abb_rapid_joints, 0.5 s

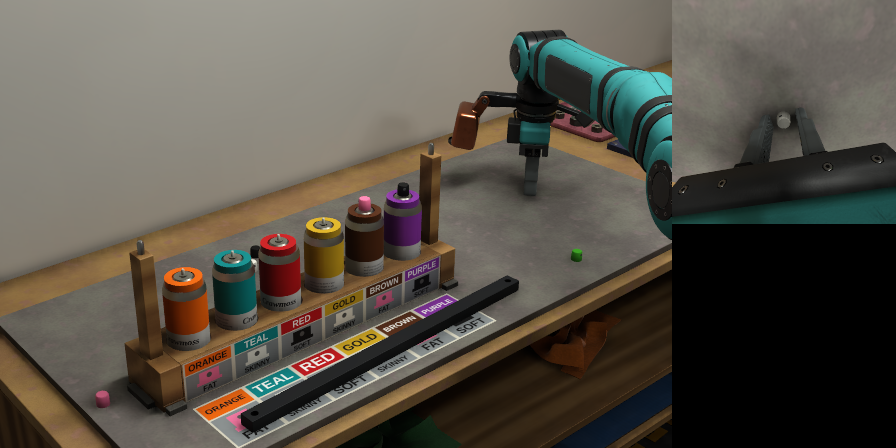R joints 47 23 73 0 84 -70, 625 -608 26, 0 0 -100, -38 92 0, 30. Base. Camera 29 897 738, 49 -75 -44, -84 -55 -1
MoveAbsJ [47.2,23.2,72.9,-0.1,83.7,-69.6], vmax, fine, tool0;
g_MoveTo 29.9;
Set_base [0.0,0.0,0.0];

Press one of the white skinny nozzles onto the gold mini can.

MoveAbsJ [46.9,23.1,70.9,-0.1,85.9,-69.3], vmax, fine, tool0;
g_MoveTo 0.4;
